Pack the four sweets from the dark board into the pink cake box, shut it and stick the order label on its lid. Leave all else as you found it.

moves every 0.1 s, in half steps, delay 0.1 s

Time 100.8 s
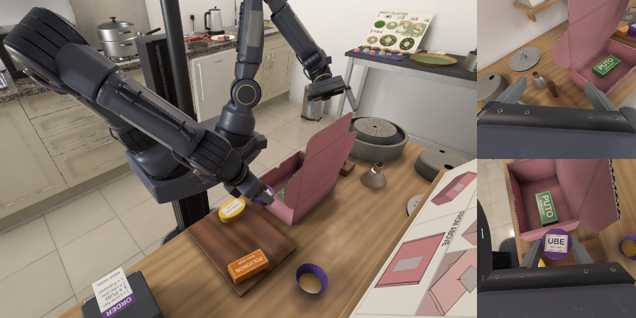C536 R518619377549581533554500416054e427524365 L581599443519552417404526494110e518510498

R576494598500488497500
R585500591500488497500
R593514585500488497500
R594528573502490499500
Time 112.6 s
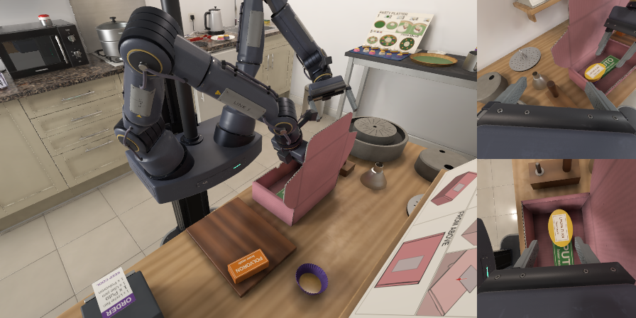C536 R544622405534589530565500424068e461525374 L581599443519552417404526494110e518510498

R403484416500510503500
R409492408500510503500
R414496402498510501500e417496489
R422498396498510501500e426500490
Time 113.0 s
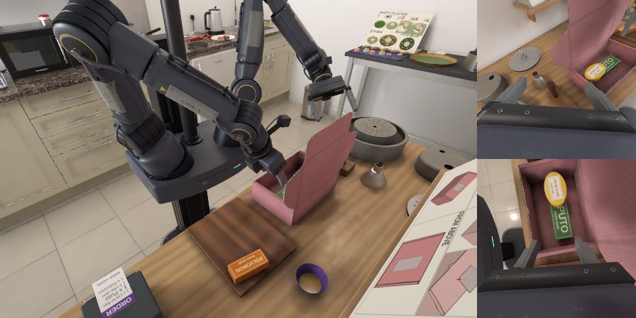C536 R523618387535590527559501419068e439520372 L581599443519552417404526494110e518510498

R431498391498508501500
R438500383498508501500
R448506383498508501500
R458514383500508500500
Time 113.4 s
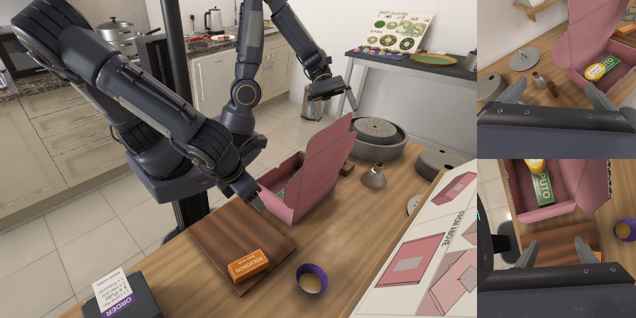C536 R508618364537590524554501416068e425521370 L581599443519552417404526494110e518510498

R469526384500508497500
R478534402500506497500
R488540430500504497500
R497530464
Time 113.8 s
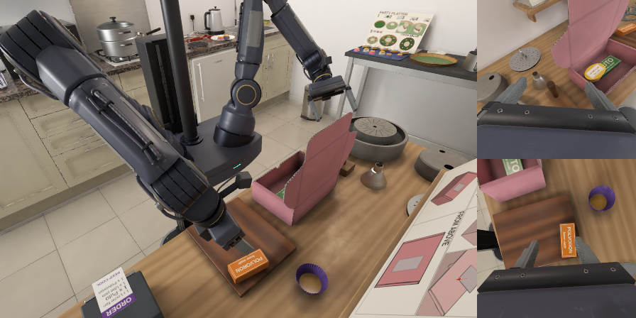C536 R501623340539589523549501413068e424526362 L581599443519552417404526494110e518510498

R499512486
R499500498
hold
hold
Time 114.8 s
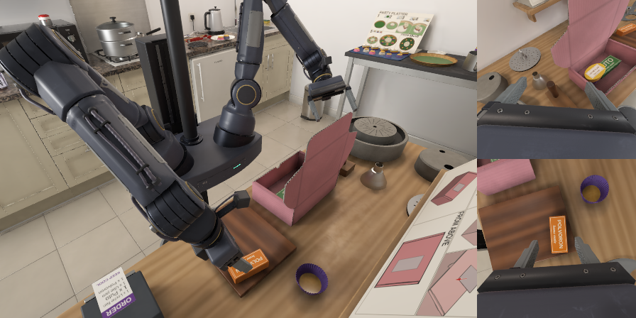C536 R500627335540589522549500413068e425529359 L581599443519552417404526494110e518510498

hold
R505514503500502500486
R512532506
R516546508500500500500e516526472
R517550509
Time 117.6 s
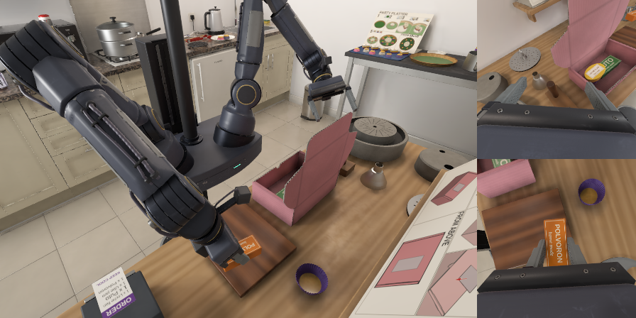C536 R501624334540589522548500412039e424528360 L581599443519552417404526494110e518510498

R508496527500498500500
R518492555500496500500
R527486586500494500500
R533482609500492500500
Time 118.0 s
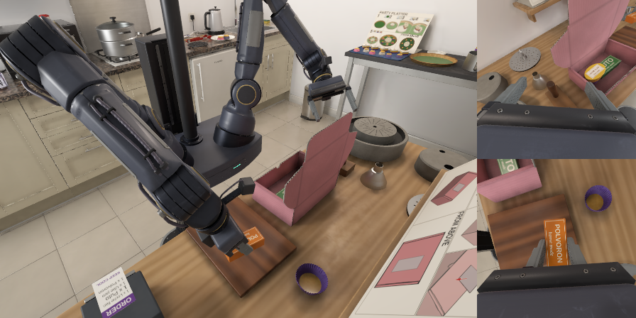C536 R503623342539589523550500413039e425527361 L581599443519552417404526494110e518510498

R538480618500492500500e509478531
R540480619499492498500e514482527
R546482616499492498500e526484523
R555484615499490498500
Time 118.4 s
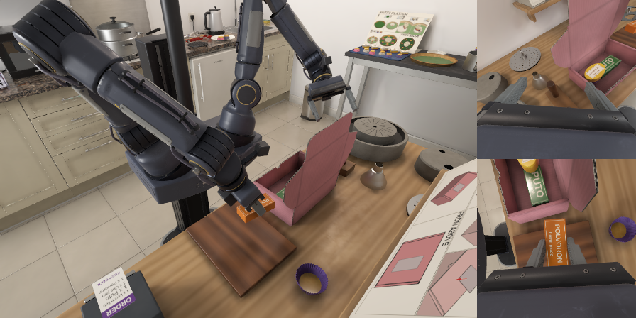C536 R512620367538589524555499416039e428522368 L581599443519552417404526494110e518511498

R565490607499490498500
R576498598500488497500
R581522576502484499500
R576546554503482500500
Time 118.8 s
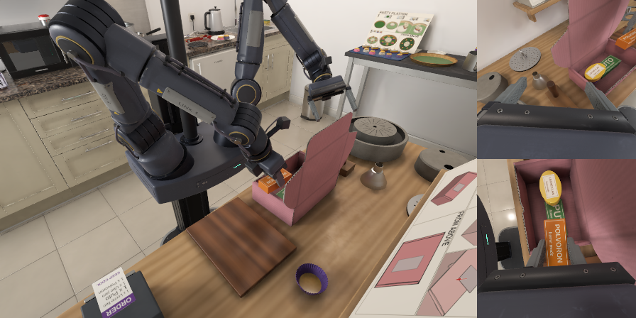C536 R528619389537589527562498421039e440521371 L581599443519552417404526494110e518510498

R551562529503486500500
R519564508
R499554498500498500500
R496540498
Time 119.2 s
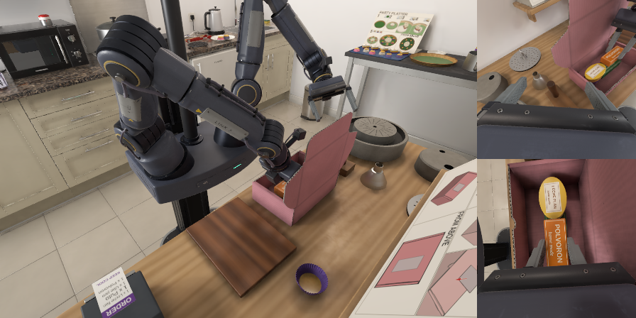C536 R537632394533589531568500427039e457529367 L581600443519552417404526494110e518510498

R496520498
R497506500
hold
hold
R497500500500500500515 L497498500500500500460
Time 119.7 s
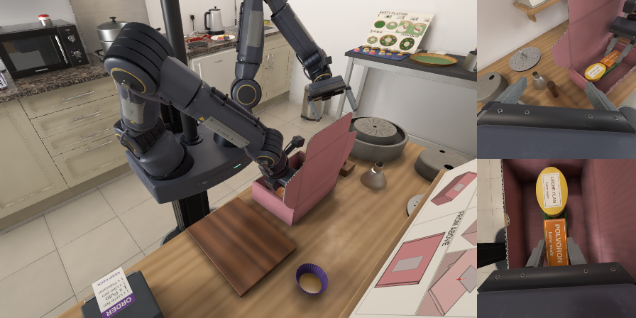C536 R537636394533589531568500427039e460531366 L581599443519552417404526494110e518510498

R497500500500500500511 L497498500500500500460
L498498501500500500460
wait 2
L497498500500500500460
L497498500500500500460
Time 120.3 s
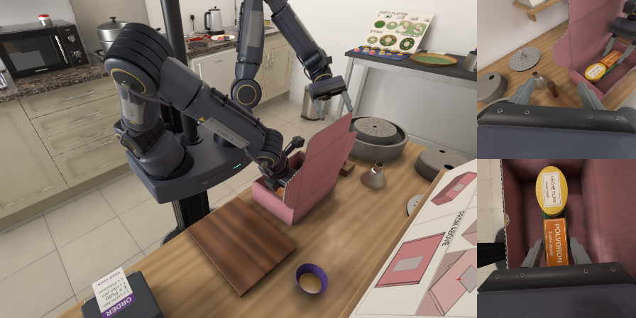C536 R537636394533589531568500427050e460531366 L581599443519552417404526494073e518510498

L496498501500500500464
hold
hold
hold
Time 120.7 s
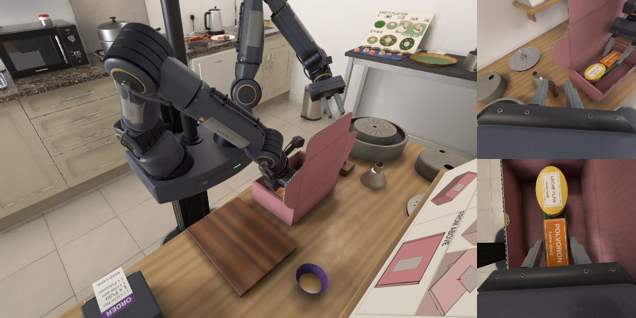C536 R537636394533589531568500427050e460531366 L581599443519552417403525494030e518510498

hold
R498484501e490498497 L499494498501506494500
R498458501 L499486493499516486500
R493438501493490498500 L497474487499528476500
R482432504481470492500 L496464482499538467500
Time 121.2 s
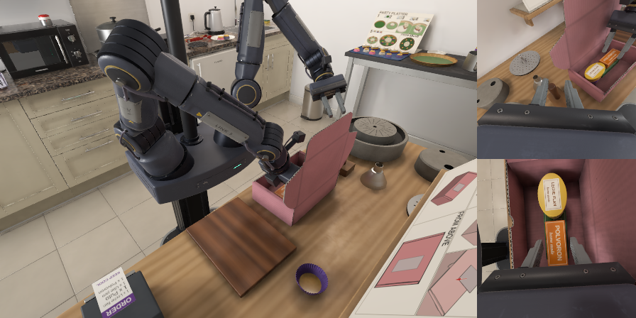C536 R537630394533589531569500427050e458530366 L581598442516551415405532501030e518511498

R477432500471456490500 L497458480500546462500
R475434497467448491500 L497456480499548460500
R477436493467446493500 L497458480498550458500
R478436489467444493500 L495458478498550458500
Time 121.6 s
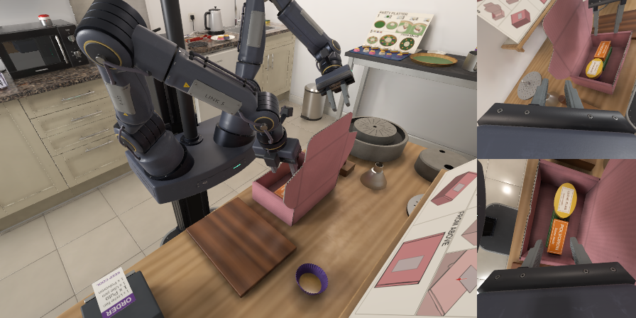C536 R532616393530593522588482456050e449522372 L581589438501548412424557531030e520511498

R483436485469446494500 L497460480499548460500
R484434480471444495500 L495460481499548460500
R484434477472442497500 L495460481498550458500
R487432474473442496500e472496497 L496462482496550460500
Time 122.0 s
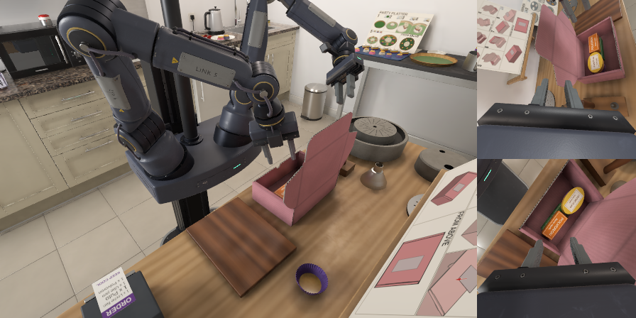C536 R529602390527595512596473500050e441518376 L580581433483549415459575552030e524512498

R488430472473442496500 L498462481496550460500
R491432469476442496500 L498462481496548460500
R492430468479440496500 L498462484498548458500
R493430465479440496500 L499460483496550457500
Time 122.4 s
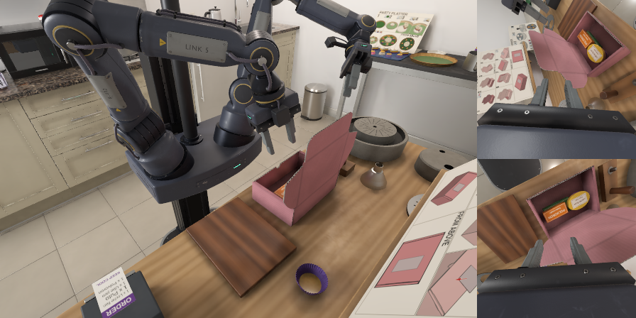C536 R527588383526596506585474546050e435518376 L581573429469555422504583556030e529513498

R495432465479440496500 L499462483496548460500
R497430464481438495500 L499462483496548460500
R497432464482440496500 L500464484496548460500
R495434465481440495500 L502464483496548460500
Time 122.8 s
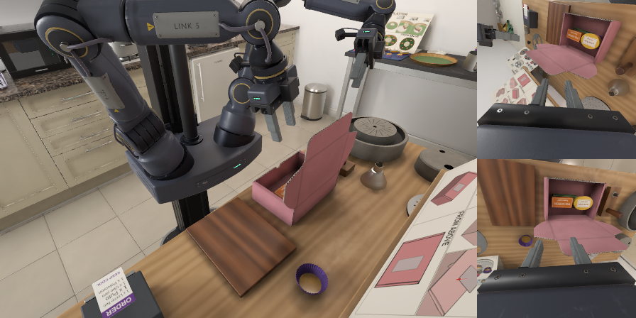C536 R527573375527596504555481581050e432518375 L581565425461564434548576544030e533514496

R498436466481438495500 L502464483496548460500
R499438467481438495500 L503464485496548457500
R499444470481440495500e515514480 L503466485496548457500
R500446472479438496500e516514482 L503468485498548458500
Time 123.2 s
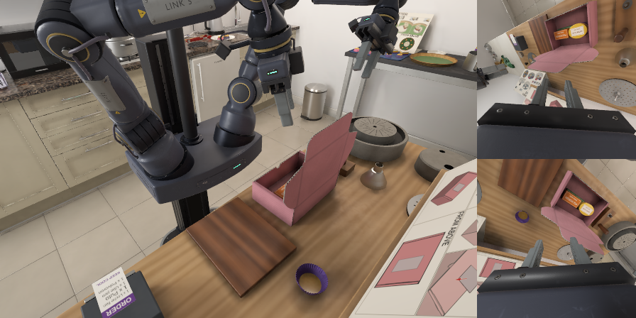C536 R527559368529596503513493599050e433519373 L582558422460575447581556518030e538515494

R500454474479440496500e519510485 L504470486498548458500
R499460480479440496500 L506472488498548458500
R499466483479438496500 L504474489498548458500
R500478490480440498500 L504478489499546460500
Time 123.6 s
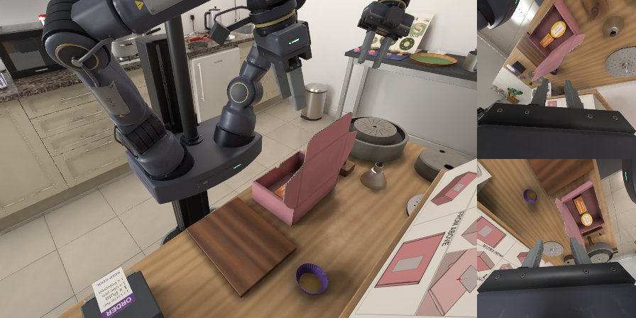C536 R527550363530595502468508594050e436521369 L584551419468585458595528485030e541516491

R501486494480446498500 L504480492499548457500
R499494498483454498500 L505482493499550457500
R497498500490470497500 L503488495499548460500
R497500502496486498500 L505494496499546460500
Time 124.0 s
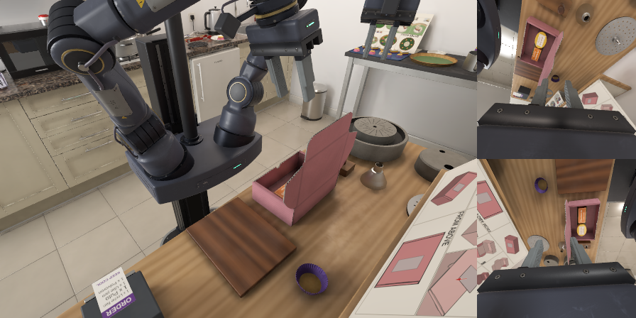C536 R527547361531595502435520573050e438523368 L585548417484593467585497448030e542516489

R497500502497494500500 L503496500500542464500
L501498502499532473500
L500500500499520483500
hold
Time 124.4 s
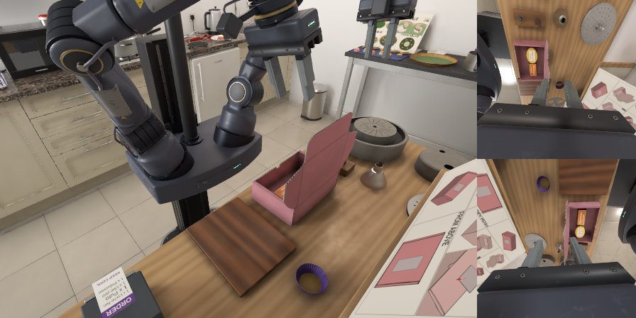C536 R527547362531595501433521571050e437523368 L586547416495595469568481429030e539515490

hold
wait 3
R496498501 L497498502
hold
L497498502
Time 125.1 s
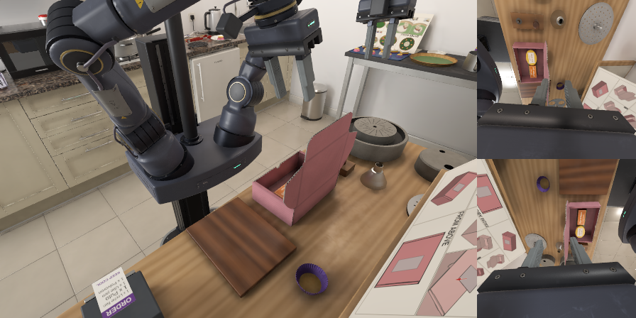C536 R527547361531595501433521571050e437523368 L586547416496595469567480428030e539515490

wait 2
R497502500 L497500502
R497510500e502514496 L497508502e504514502
R498522501e502528496 L498522501e506526501
R498534501e503538498 L498536501e504538499
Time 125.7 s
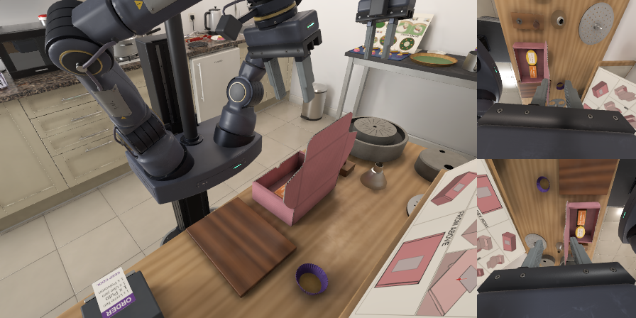C536 R527549361531595502433521571050e437526367 L586549417496595469567480428030e539518491

R498542501e499540498 L497542500e500540500
R497550502e496542498 L496550501e498542501
R496546501e497542500 L497544500e500540500
R496540501e500542500 L498540501e502542499
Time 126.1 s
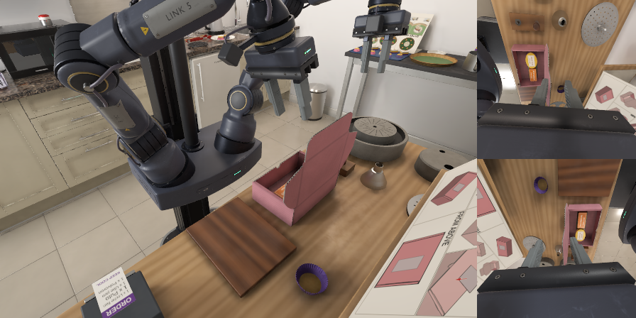C536 R527558361531595501433521571050e437532367 L586558417496595469567480428030e539524491

R498542501e500542500 L498540501e502542499
R498540501e502542499 L498540501e502542499
R498540501e502542499 L497540500e502542499
R497540500e502542499 L496540501e500542500
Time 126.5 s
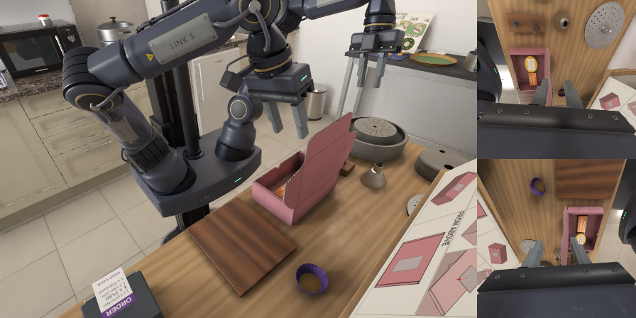C536 R527567361531595501433521571050e436541367 L586567417496595469567480428030e539533491

R497542502e500542500 L497540502e500542500
R497536502e502542499 L498536501e502542499
R498536501e503542500 L498536501e503542498
R497540500e503542500 L498540501e502542499
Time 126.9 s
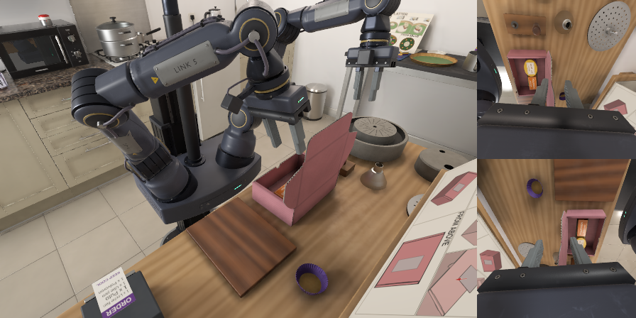C536 R527576362531595501433521571050e436550367 L586576417496595469567480428030e539542491

R497540500e502542499 L498540501e502542499
R498542501e502544499 L498540501e502542499
R498540501e502542499 L498538501e502542499
R498536501e503542500 L497536500e502542499
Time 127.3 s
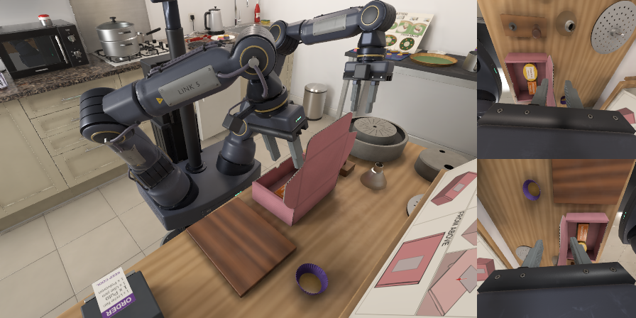C536 R527586361531595501433521571050e437561367 L586586417496595469567480428030e539553491

R497526502e506542501 L497528502e503542498
R497516502e506528501 L497516502e503530498
hold
hold
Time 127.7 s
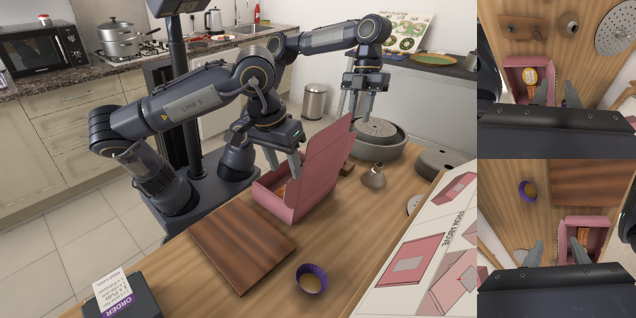C536 R527591362531595502433521571050e437567367 L586591417496595469567480428030e539559491

hold
hold
hold
R501512502507500505480 L496512498505500506500
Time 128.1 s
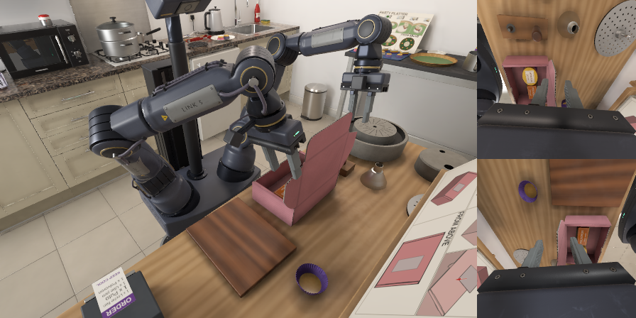C536 R527591362531595501433521571050e437567367 L586591417496595469567480428030e539559491

R505524503514500512500 L496526495513500513500
R508536504519500518500 L495538491519500518500
R508542507522500521500 L491544492521500519500
R509546508516500513500 L491546492513500513500
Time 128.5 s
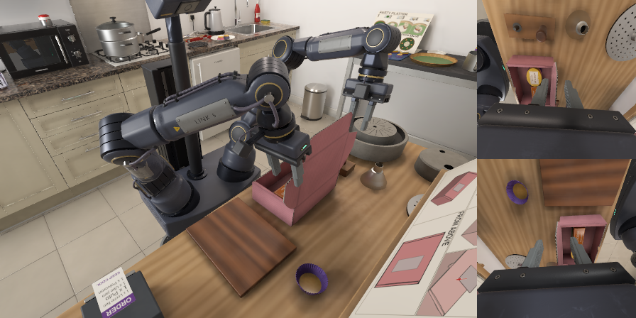C536 R529598362520597514432503573041e445571364 L585598415484597481568497427030e546561485

R507544509 L491544495
R501528507 L492526499
L496506501500500500500
R499500498 L499500498
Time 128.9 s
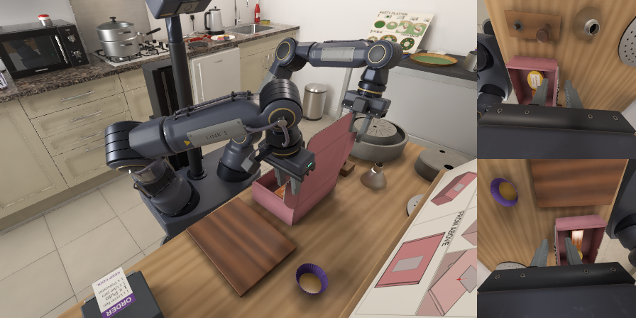C536 R530605364518597517432500573030e446572362 L584604414482597483568499427030e546562485

hold
hold
hold
R497498502500500500470 L497498502500500500470
hold
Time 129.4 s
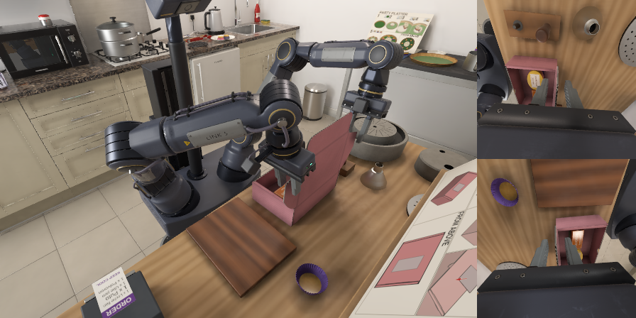C536 R530605363518597517432500573030e446572362 L584605414482597483568500427030e547562484

hold
hold
hold
hold
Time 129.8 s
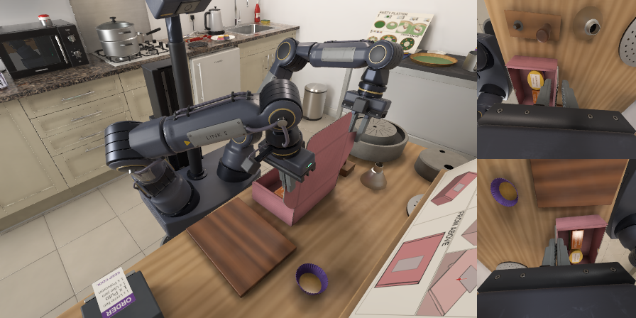C536 R530605363518597517432500573003e446572362 L584605414482597483568500427012e547562485

hold
hold
R497500502500506500500 L497498502500494500500
R495500504500516500500 L494498505500486500500
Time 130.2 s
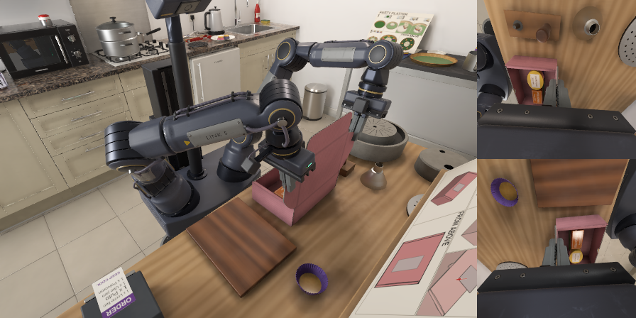C536 R530605363518597517432500573002e446572362 L584605414482597483569500427002e547562485

R493500508500526500500 L491498507500476500500
R490500510500534500500 L486498508500466500500
R490500513500538500500 L485498510500462500500
R490500513500538500500 L485498507500462500500
